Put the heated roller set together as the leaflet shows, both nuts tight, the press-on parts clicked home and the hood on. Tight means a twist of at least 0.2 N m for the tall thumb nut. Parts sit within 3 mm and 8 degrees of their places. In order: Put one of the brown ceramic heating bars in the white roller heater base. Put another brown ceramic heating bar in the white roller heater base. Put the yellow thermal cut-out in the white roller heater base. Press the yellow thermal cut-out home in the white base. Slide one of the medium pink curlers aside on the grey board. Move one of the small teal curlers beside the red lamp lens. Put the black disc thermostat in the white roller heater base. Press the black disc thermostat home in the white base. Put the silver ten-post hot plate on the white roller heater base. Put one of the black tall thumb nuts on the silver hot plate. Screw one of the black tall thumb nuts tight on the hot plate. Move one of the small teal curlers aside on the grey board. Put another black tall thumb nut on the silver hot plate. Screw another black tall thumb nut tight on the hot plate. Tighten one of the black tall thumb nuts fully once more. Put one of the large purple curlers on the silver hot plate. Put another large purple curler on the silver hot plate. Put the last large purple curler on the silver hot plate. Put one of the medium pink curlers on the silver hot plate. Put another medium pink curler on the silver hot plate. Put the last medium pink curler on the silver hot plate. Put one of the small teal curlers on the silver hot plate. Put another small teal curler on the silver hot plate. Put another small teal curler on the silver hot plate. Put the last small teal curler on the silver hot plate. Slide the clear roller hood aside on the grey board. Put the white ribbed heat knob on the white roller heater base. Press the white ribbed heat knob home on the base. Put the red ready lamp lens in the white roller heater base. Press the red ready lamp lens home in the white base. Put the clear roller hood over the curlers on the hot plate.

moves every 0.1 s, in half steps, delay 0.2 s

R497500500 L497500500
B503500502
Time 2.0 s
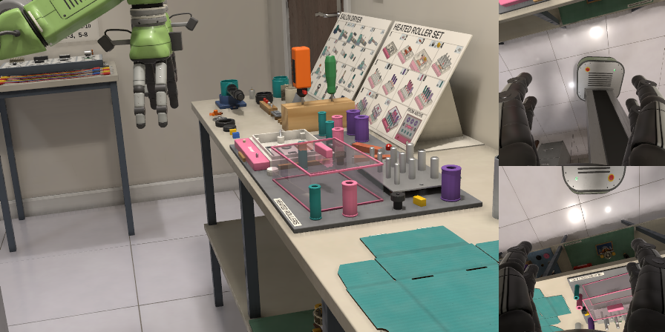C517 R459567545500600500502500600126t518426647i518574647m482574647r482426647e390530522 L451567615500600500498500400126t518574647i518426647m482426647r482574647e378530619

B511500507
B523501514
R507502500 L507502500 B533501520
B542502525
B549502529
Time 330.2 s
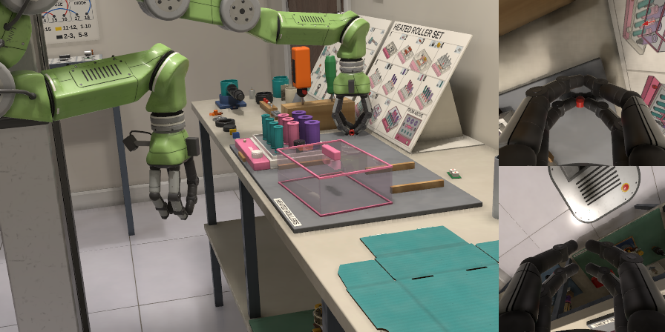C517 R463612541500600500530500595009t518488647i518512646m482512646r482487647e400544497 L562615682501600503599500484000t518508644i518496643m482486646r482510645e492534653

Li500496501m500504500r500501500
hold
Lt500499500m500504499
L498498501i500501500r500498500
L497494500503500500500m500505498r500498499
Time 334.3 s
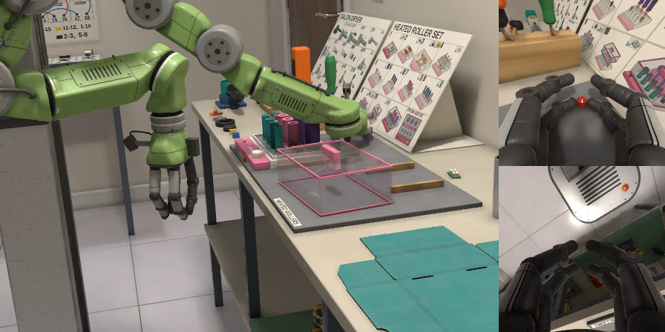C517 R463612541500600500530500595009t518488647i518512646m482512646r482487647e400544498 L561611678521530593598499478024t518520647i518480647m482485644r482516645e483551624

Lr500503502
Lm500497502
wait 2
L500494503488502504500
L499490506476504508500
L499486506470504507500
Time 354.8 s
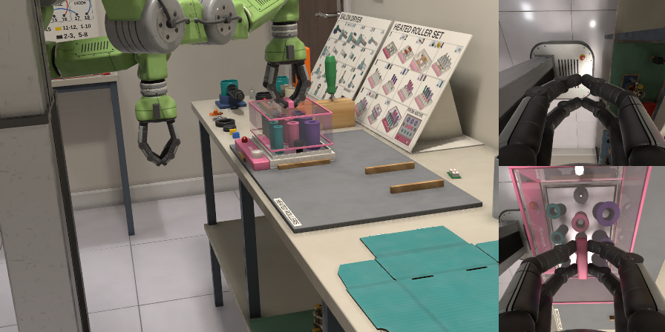C517 R519587646500600500598500522007t518489646i518512646m482512646r482489646e479532580 L444612628499600500598501519000t518506646i518493646m482494646r482507646e368546630

R499506498
R499508498
R500510497
R498508497
R498508497
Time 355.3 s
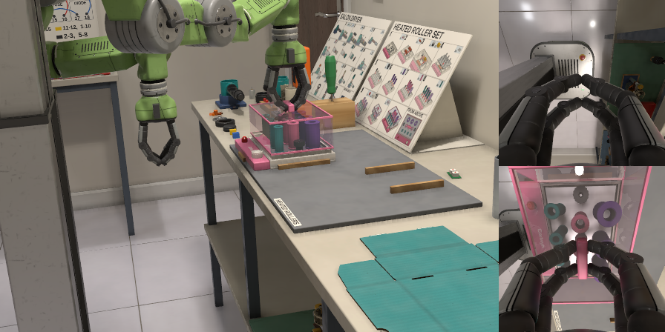C517 R519589646500600500598500522007t518489646i518512646m482512646r482489646e479533580 L444612628499600500598501519000t518505646i518492646m482494646r482507646e368546630

R499508498
R499506498
R498498497
hold
hold
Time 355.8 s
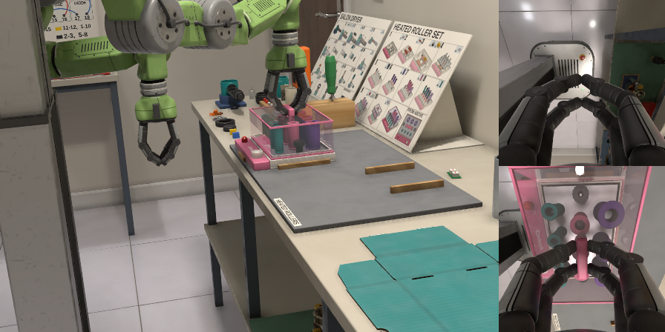C517 R519591646500600500598500522007t518489646i518512646m482512646r482489646e479534580 L444612628499600500598501519000t518505646i518492646m482494646r482507646e368546630

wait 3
Rt500518491i500473486m500473485r500526486
R502498499t500505498i500491497m500491497r500508497 Lt500498499
Rt500499500i500501500m500501500r500499500
R499500498t500499500i500501500m500501500r500499500
Rt500499500i500502500m500502500r500499500
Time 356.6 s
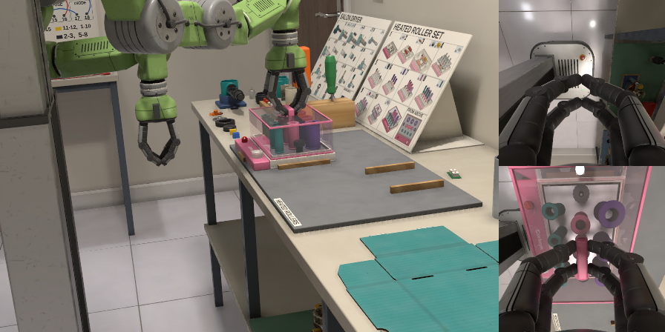C517 R519591646500600500598500522008t518488646i518513646m482513646r482488646e479534580 L444612628499600500598501519000t518505646i518492646m482494646r482507646e368546630

Rt500498500i500502500m500502500r500499500
Rr500498500
Rt500499499
R499496498
R500480497i500501500r500499500 Lr500496499
R495462489t500497501i500503500m500503500r500496500
R479458461t500490501i500509500m500509500r500490500
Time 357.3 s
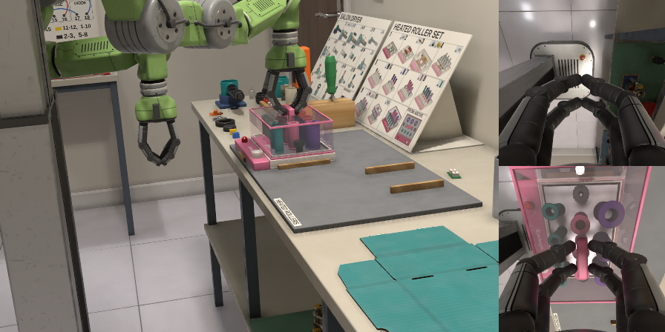C517 R519591646500600500598500522015t518485645i518516646m482516646r482485646e479534580 L444612628499600500598501519000t518505646i518492646m482494646r482507646e368546630

R466464429t500485501i500515500m500515500r500485500
R456482408t500486500i500514500m500514500r500486500
R451498397
R450506396
R449508399r500498500e448522414
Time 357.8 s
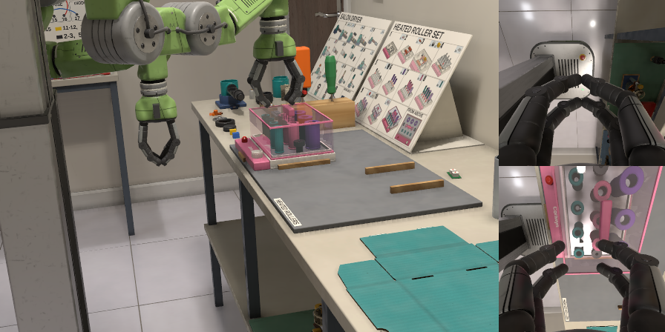C517 R512583630501600501598499522045t518469647i518530646m482530646r482470646e472535568 L444612628499600500598501518000t518505646i518492646m482494646r482507646e368546630

R449508399e448532417 Le500502503
R451508397e448534417 Le500498503
R451508397e445520416
R452508399e443510418 Le501498502
R457506410e449510429 Le501496502
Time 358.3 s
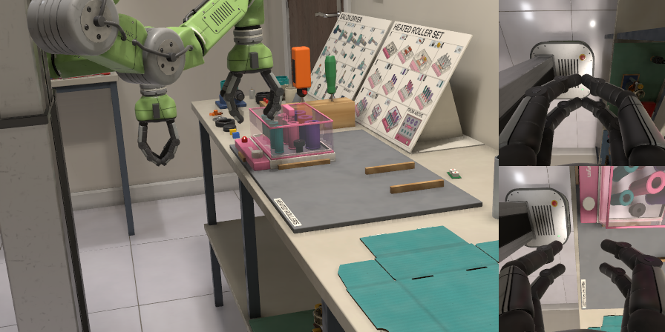C517 R498584602501600501598499522050t518467646i518533646m482533646r482467646e457543543 L444612628499600500598501519000t518505646i518492646m482494646r482507646e367546630

R465506427e456510443 Le501494502
R475508449
R485506469
R494504485
R498500494
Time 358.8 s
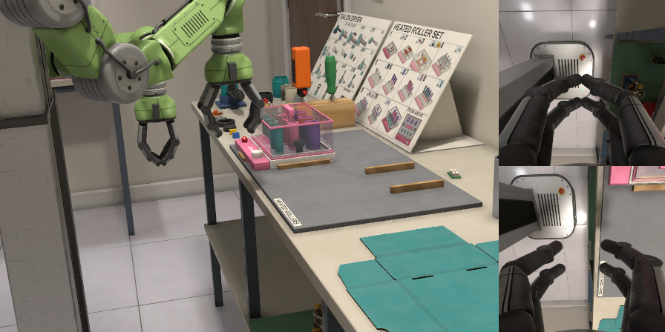C517 R488586582500600501598500522050t518467646i518533646m482533646r482467646e443546524 L444612628499600500598500519000t518505646i518492646m482494646r482507646e368545630

hold
hold
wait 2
R503502500
Lt500497499
hold
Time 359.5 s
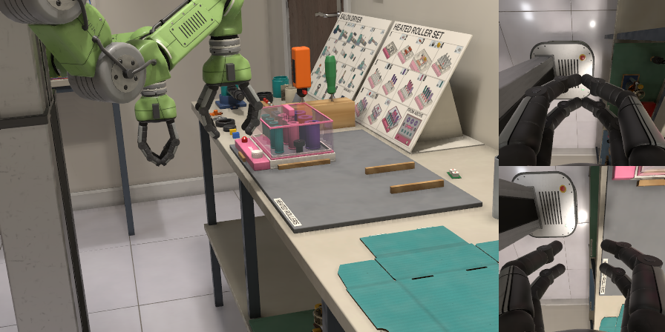C517 R488586582500600500598500522050t518467646i518533646m482533646r482467646e443545524 L444612628500600500598500518000t518505646i518492646m482494646r482507646e368545630

hold
Li500504498r500497498
hold
Lm500503499
hold
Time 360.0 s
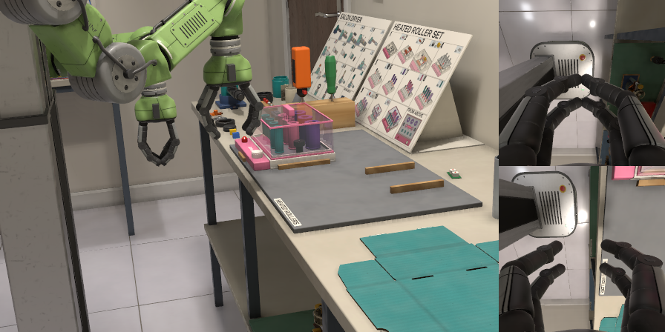C517 R488586582500600500598500522050t518467646i518533646m482533646r482467646e443546524 L444612628500600500598500519000t518505646i518492646m482494646r482507646e368545630

hold
hold
hold
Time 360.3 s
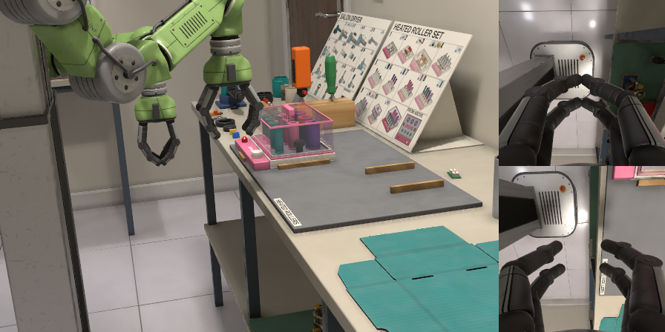C517 R488586582500600500598500522050t518467646i518533646m482533646r482467646e443546524 L444612628500600500598500519000t518505646i518492646m482494646r482507646e368545630

hold
Lt500498499
hold
hold
Li500503499
hold
hold
hold
hold
hold
Lr500496499
hold
hold
hold
hold
hold
hold
hold
hold
Li500504499
hold
hold
Li500504498
hold
hold
hold
hold
hold
hold
hold
Li500503499
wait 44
Li500504498
hold
hold
Lm500504499
hold
hold
Lm500504498
hold
hold
hold
hold
hold
Li500503499
Lm500503499
hold
hold
hold
hold
hold
hold
hold
hold
hold
hold
hold
hold
hold
hold
hold
hold
hold
hold
hold
hold
hold
hold
hold
hold
hold
hold
hold
hold
hold
hold
Li500504498
hold
hold
hold
hold
hold
hold
hold
hold
hold
hold
hold
hold
hold
hold
hold
hold
hold
hold
hold
hold
Li500503499
done
